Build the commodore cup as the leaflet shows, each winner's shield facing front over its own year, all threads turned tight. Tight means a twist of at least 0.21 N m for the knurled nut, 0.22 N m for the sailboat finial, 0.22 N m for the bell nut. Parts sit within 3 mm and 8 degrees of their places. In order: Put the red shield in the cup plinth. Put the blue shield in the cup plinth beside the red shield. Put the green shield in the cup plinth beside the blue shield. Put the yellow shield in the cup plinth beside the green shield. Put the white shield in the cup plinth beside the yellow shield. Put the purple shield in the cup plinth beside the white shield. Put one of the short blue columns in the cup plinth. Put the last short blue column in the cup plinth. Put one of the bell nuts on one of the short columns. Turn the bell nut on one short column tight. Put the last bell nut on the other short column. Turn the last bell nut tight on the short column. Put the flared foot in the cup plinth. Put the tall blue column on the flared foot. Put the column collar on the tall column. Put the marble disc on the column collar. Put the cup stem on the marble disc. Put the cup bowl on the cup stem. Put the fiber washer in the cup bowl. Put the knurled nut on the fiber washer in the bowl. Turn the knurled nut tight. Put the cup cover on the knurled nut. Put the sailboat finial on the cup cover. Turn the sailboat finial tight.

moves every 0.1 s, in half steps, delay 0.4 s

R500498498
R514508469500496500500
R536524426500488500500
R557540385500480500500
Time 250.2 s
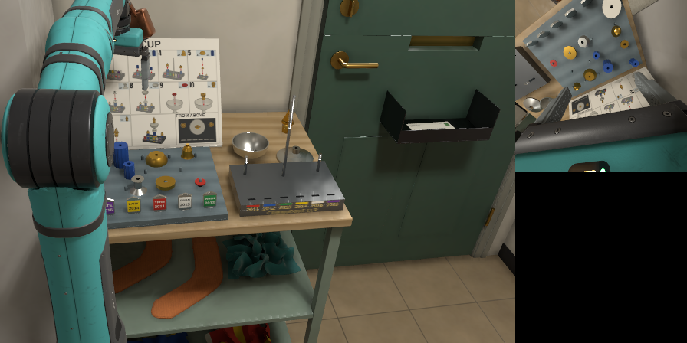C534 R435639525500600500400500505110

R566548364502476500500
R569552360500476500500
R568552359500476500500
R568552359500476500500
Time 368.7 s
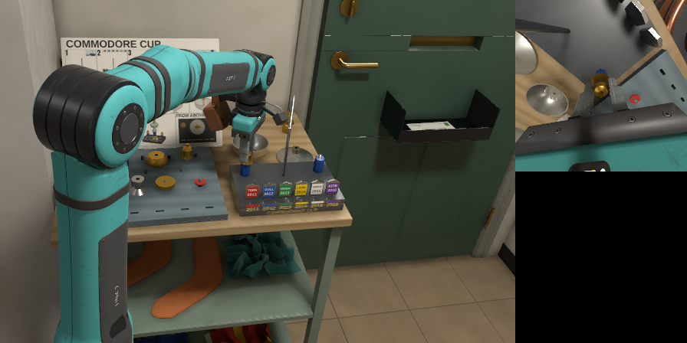C534 R511683526500600500449500414026

R498498499500642500500
R498498498500642500500
R498498498500642500500
R498498499500634500500
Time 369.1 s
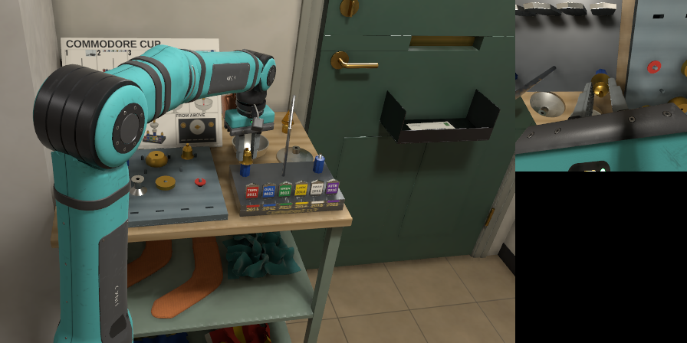C534 R511683526500600500405500468026

R497498499500596500500
R497498500500552500500
hold
hold
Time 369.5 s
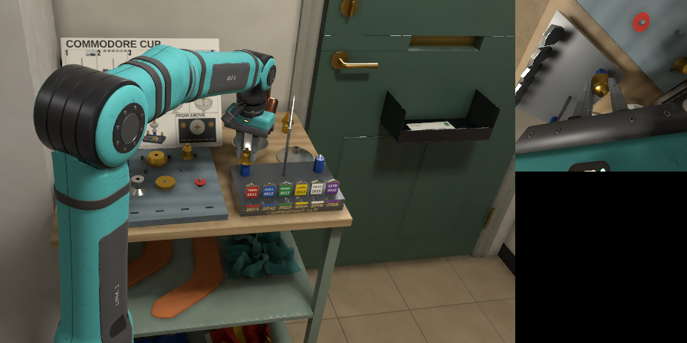C534 R511683526500600500417500556026

hold
hold
R498496499500454500510
R497496498500410500508
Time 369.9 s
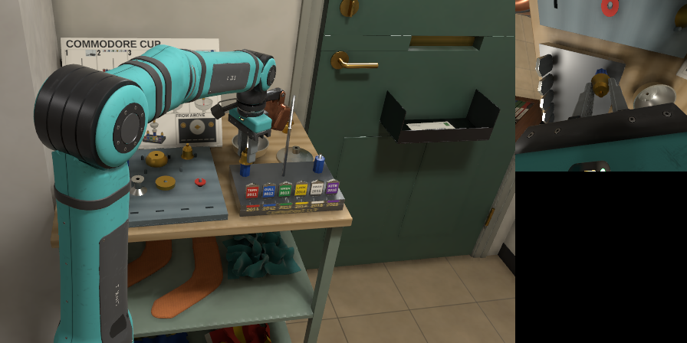C534 R511683526500600500439500579026

R497496497500372500500
R499498499500360500500
R499498498500358500500
R499498498500358500500
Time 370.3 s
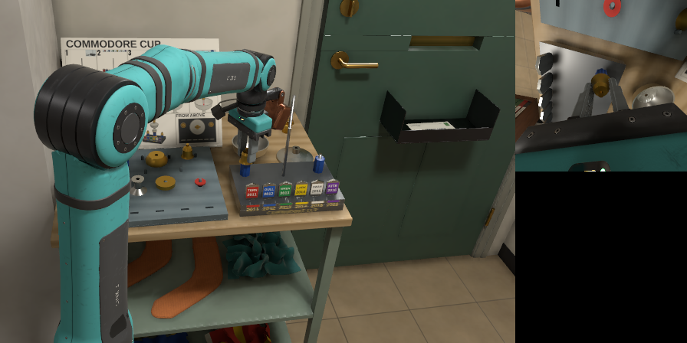C534 R511683527500600500425500566036

R498498498500358500500
R498498498500358500500
R498498499500360500500
R498496499500360500500
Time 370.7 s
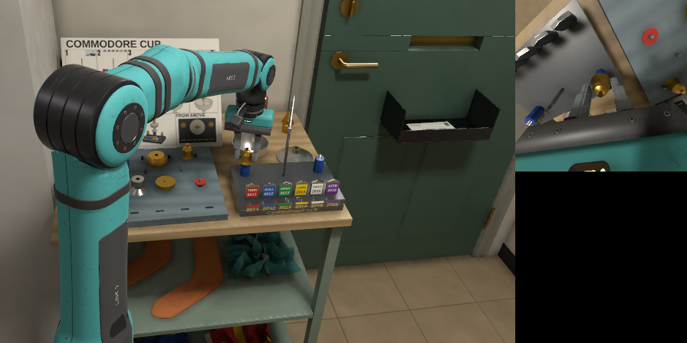C534 R511683527500600500400500492034

R498496499500358500500
R499496498500366500500
R499498498500404500500
R499498498500454500493
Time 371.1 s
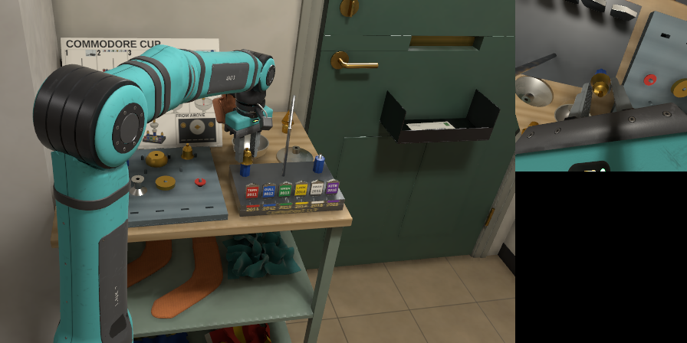C534 R511683527501600500437500422034

R500498498500518502500
R500498498500566502493
R498498498500598500500
R498498498500610500493
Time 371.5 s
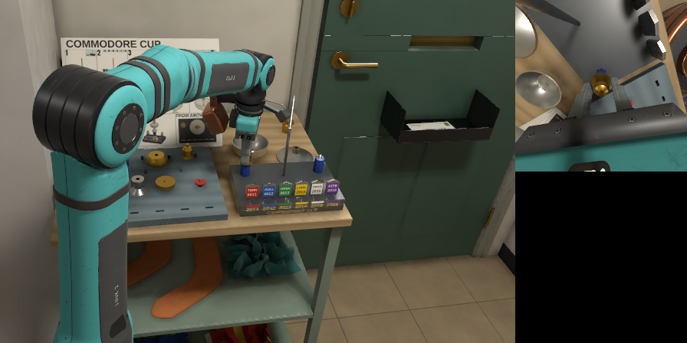C534 R511683526500600501493501400027

R499498498500614500504
R499498498500614500500
R499498498500614500500
R498498499500608500500
